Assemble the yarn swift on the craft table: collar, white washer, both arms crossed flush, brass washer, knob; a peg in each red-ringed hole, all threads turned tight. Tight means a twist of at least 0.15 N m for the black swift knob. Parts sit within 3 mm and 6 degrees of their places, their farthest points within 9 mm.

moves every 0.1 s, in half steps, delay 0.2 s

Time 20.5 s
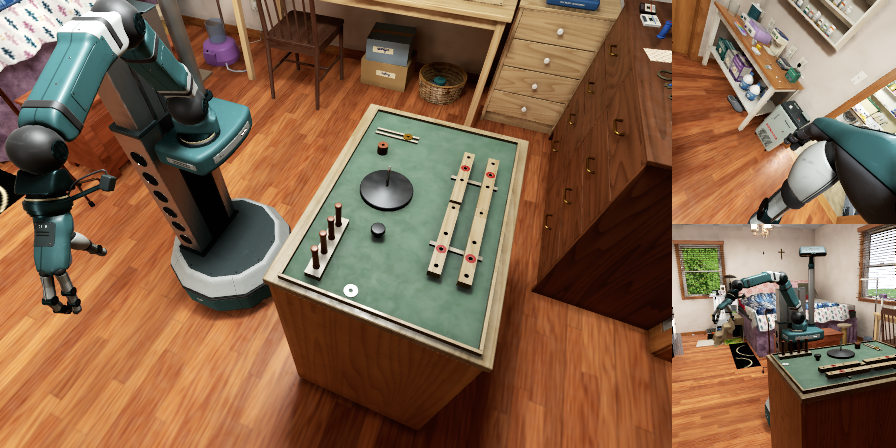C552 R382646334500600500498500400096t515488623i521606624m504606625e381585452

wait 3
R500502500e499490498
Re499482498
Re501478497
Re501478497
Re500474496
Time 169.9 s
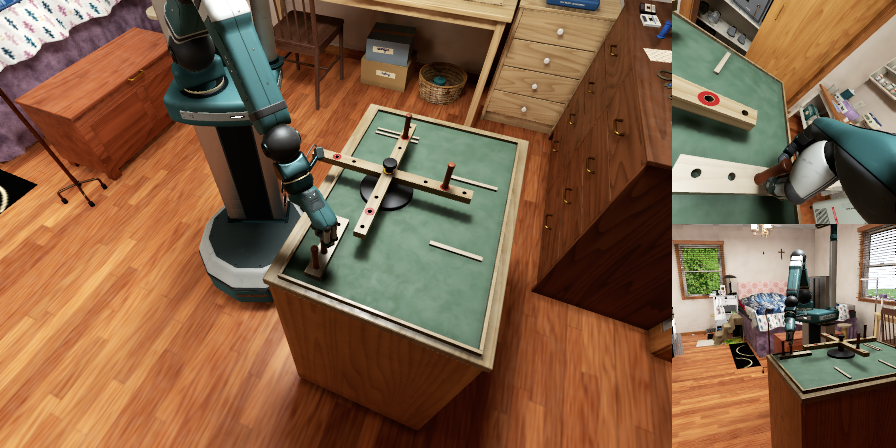C552 R488670376499600499561500421011t516529624i515566625m507543574e432554446

Rt499503500i500496500
Rt499503500i500496500
Rt500501500i499500500
Rt501504499i501496499m500500499
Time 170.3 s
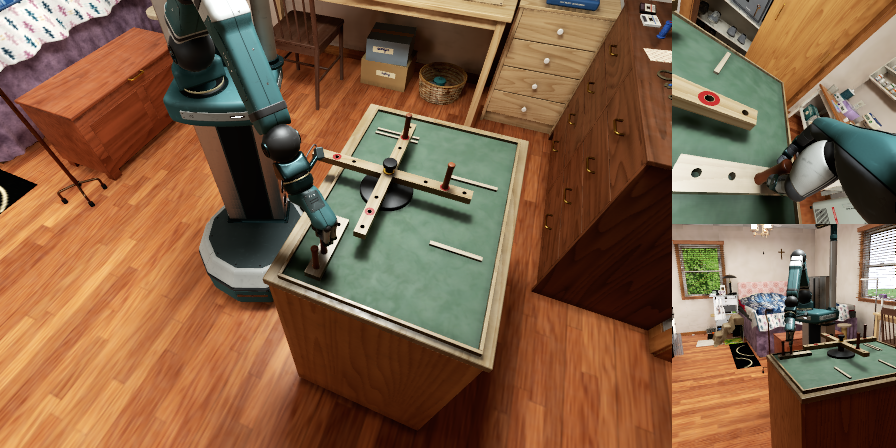C552 R488670376499600499561500421006t516531624i516562625m507543574e432554446

Rt502510497i502490497m500500497
R500498500t501514495i502485494
R500484500i502486495m500500497
R500468500t501514495i502486495m500500497
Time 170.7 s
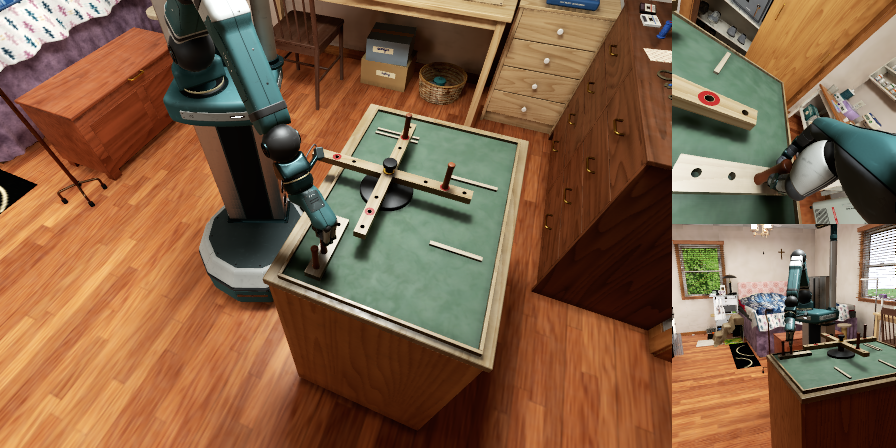C552 R488670376499600499561500421004t516533624i516560625m507543573e432554446

R504448503500498500500m500500497
R508436507m500500497
R527430522500492500500t502514496m500500497
R548430536500488500500
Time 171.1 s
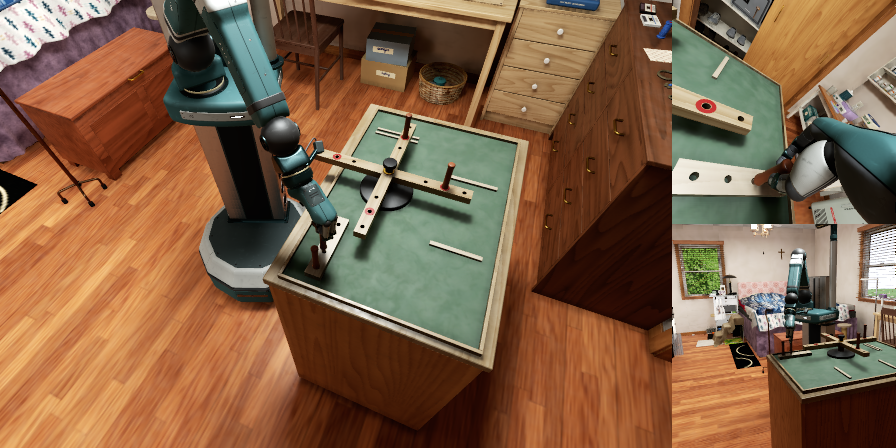C552 R488664376499600499561500421003t515533623i516560625m507543569e431551449

R570442552500484500500m500500497
R580458560500480500500
R584476562500480500500m500500497
R578490559500482500500
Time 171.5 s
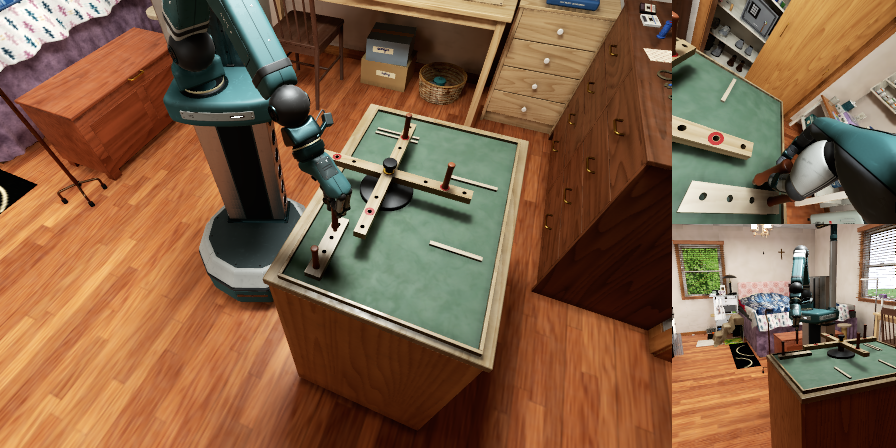C552 R497650382499600498567500426003t515533624i516560625m507544566e429546456

R560504546502486499500
R539512532500492500500m500501499
R520512517
hold
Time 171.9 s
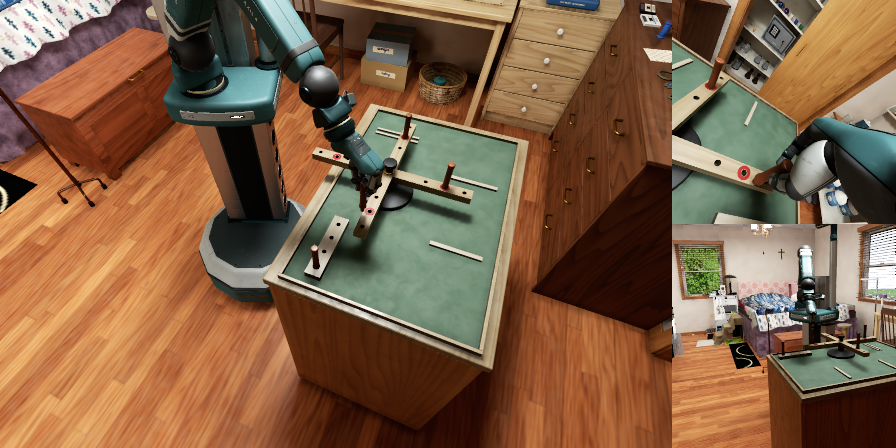C552 R512648393499600498576500435003t515533624i516560625m507544564e434547460

R501500502500500500500
hold
R500500500
R504504500
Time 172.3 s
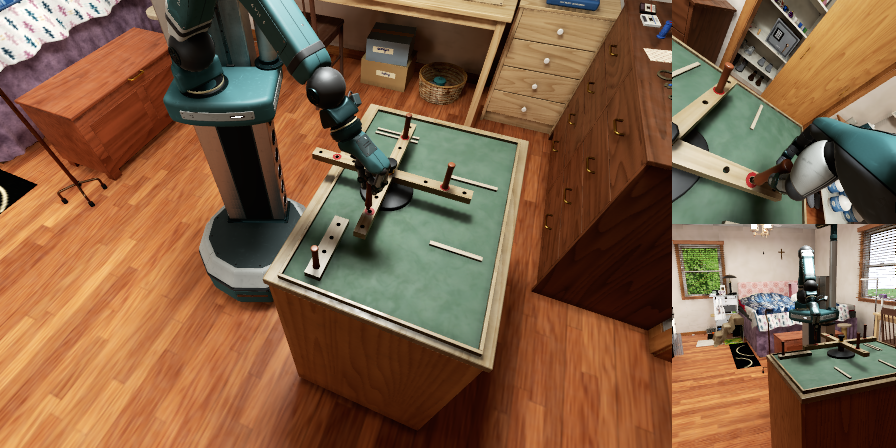C552 R515649395499600498577500436004t515533624i516560625m507544563e435548460

R506508499
R506510499
R503510501
R500508500
R500508500500500500500
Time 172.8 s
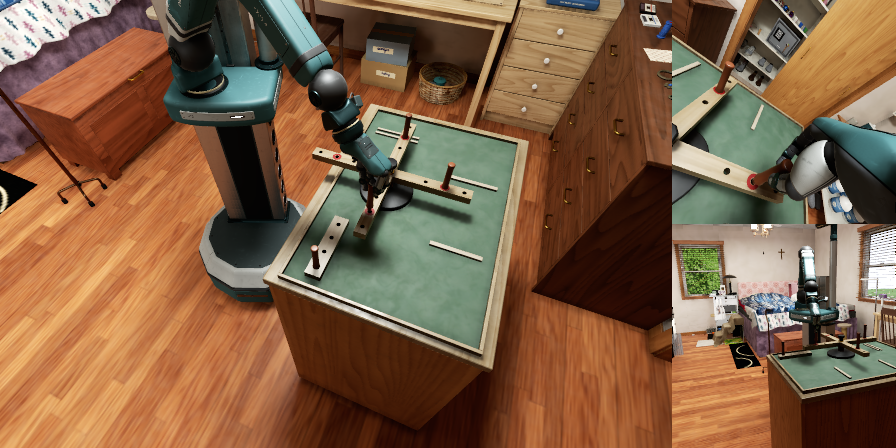C552 R516651395499600499577500436004t515533624i516560625m507544563e436548459

Rt503514496
hold
hold
R498508501t504521492i504480492
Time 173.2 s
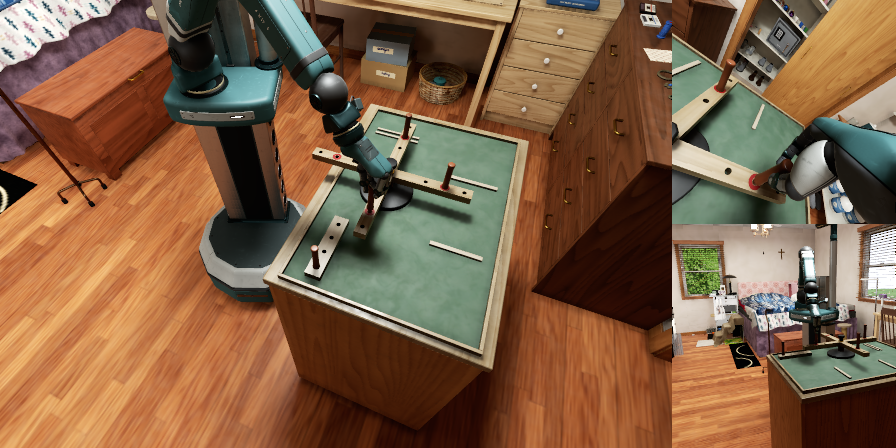C552 R516652395499600499577500436004t515533624i516560625m507544563e437549459

R498514501t504524491i504478491
R500518500t504524490i504477490
R500520500
R500522500
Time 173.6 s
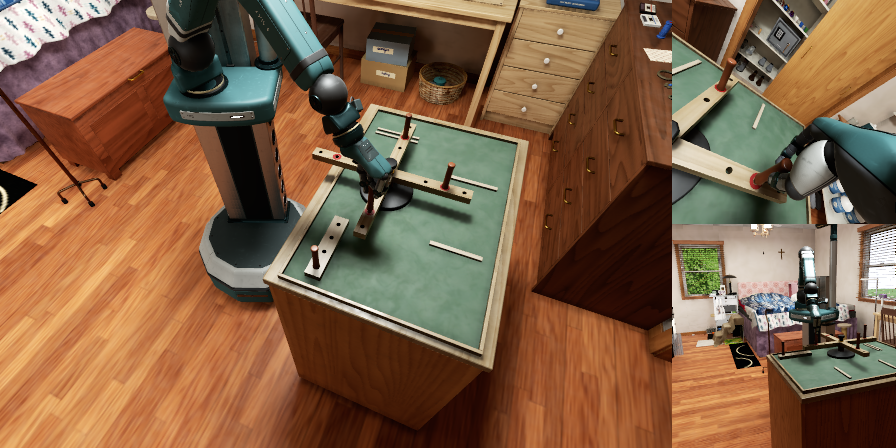C552 R516653395499600498577500436003t516534624i518560625m507545563e437549458

R500522500t504523491
hold
hold
R498508501
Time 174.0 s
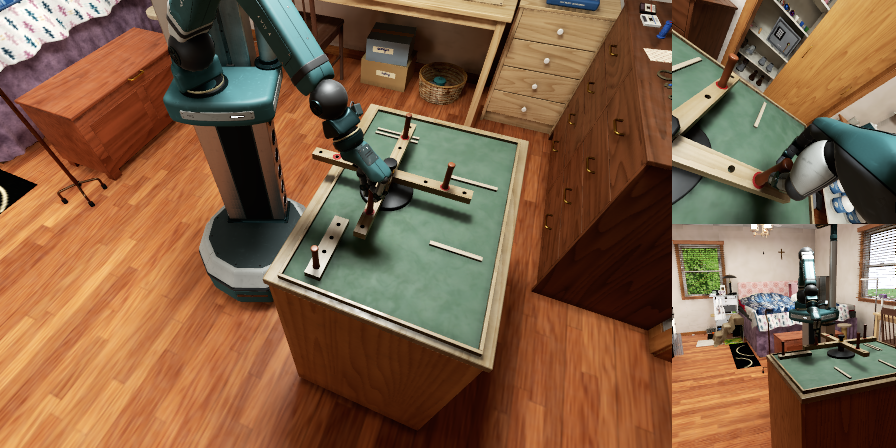C552 R516656395499600498577500436003t515534623i516560625m507544563e438550458

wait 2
R500504500
R500498500t503518494i503482494
R500498500t501506498i501494498
Rt500499500i500501500
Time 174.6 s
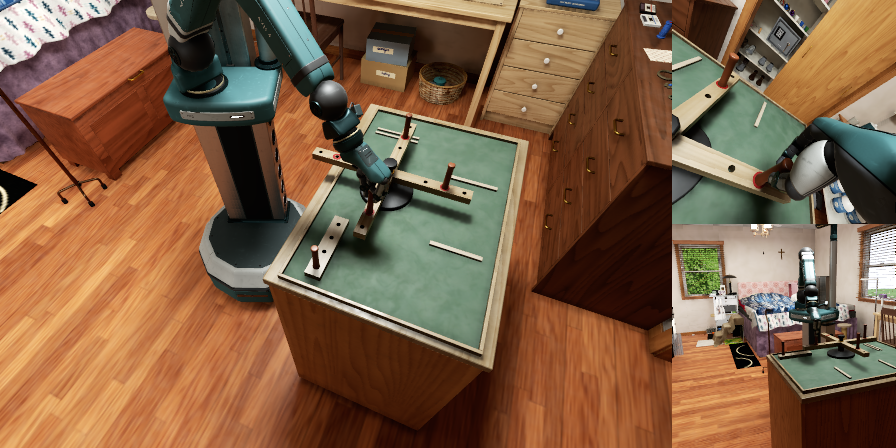C552 R516656395499600498577500436003t516534624i516559625m507544563e438550457

Rt500497500i500503500
Rt500496500i500505500
Rt500493500i500507500m500501504
Ri500505500m500499504
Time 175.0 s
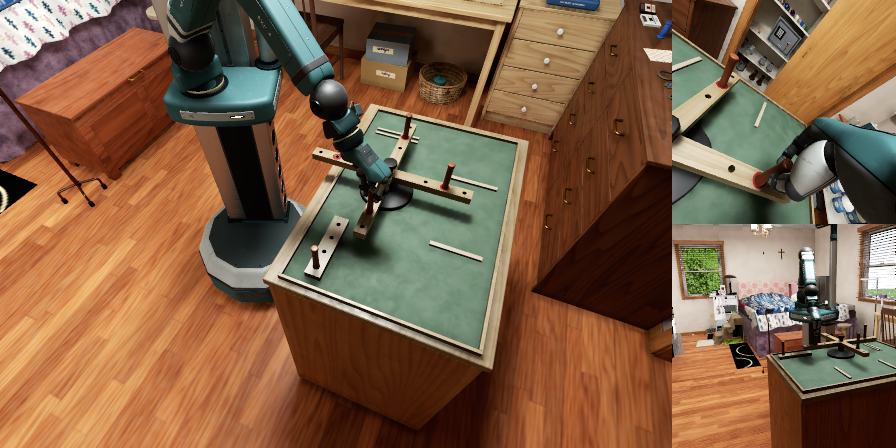C552 R516656395499600499577500436006t515532624i516562625m507544563e438550458

Rm499500506
Rm499500506
Rm499500506
Rm500499504
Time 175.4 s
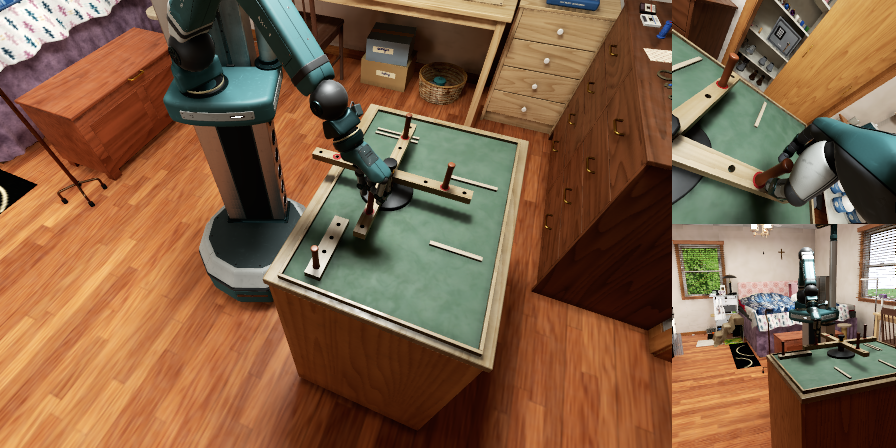C552 R516656395499600499577500436015t515526624i516568625m506544568e438550458

R498498501m500499503
hold
hold
R500496500
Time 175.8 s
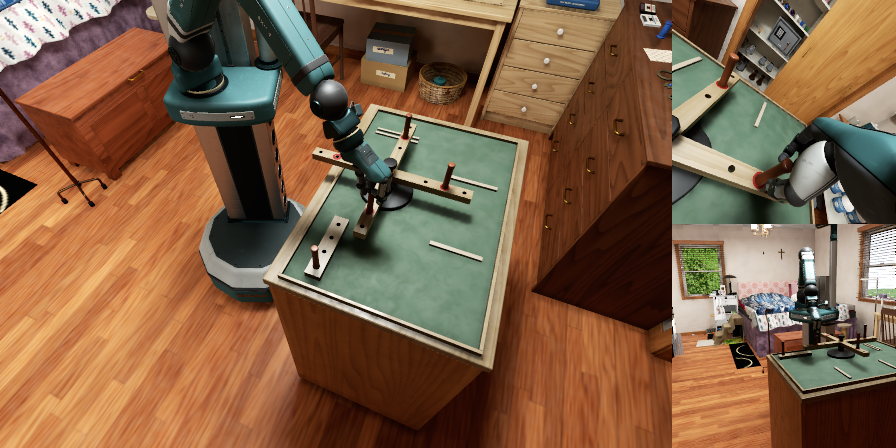C552 R516655395499600499577500436015t515525624i516568625m506543573e438550458

R500484500
R499470498
R491466491500502500500
R482472482500504500500
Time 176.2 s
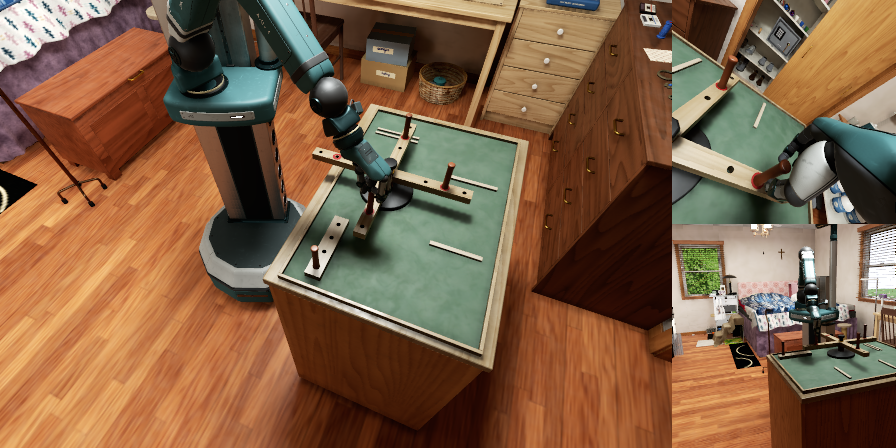C552 R516652395499600499577500436015t515525624i516568625m506543574e437549459

R462488466500510500500
R447504449500514500500
R430516435500518500500
R424522427500520500500
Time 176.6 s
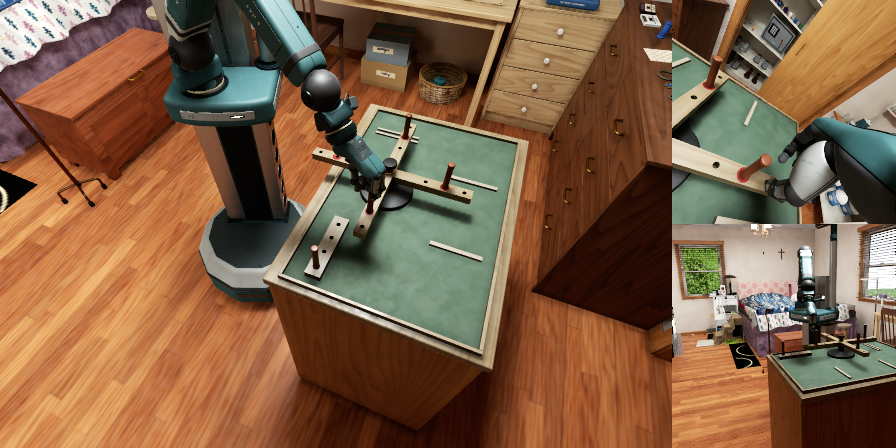C552 R509649389499600499573500432015t515525624i516568625m506543574e433548458

R420528424500520500500
R420530424500520500500
R426534430500518500500
R435540439500516500500
